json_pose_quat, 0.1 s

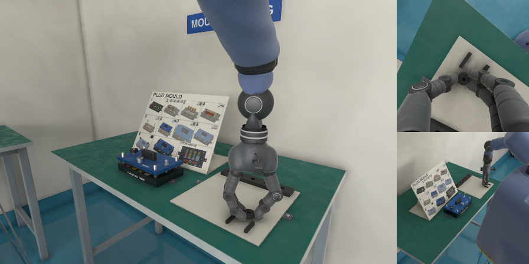R 744 -501 807, 0 -1 -100, -76 65 -1, 19, tips 0 -22 176, 15 19 178, -15 19 178. Base. Camera 378 -854 1136, 51 82 -26, 85 -53 -1
{"arm": {"position": [0.744, -0.501, 0.807], "rotation": [0.002, 0.420, -0.908, 0.004], "gripper": 0.019, "thumb": [0.000, -0.022, 0.176], "index": [0.015, 0.019, 0.178], "middle": [-0.015, 0.019, 0.178]}, "base": [0.000, 0.000, 0.000]}

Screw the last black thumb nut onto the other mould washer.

{"arm": {"gripper": 0.003, "thumb": [0.000, -0.018, 0.175], "index": [0.015, 0.016, 0.176], "middle": [-0.015, 0.015, 0.176]}}
